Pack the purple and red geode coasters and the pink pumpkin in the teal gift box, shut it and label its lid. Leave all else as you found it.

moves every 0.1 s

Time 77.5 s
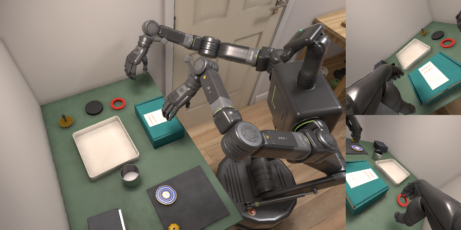C552 R468715479500598481434486426049t515515624i521578625m504579625r487580621l472582609e553699511 L511706419501600500590499543085t515503624i521403625m504404625r487403622l473403606e557665354

done
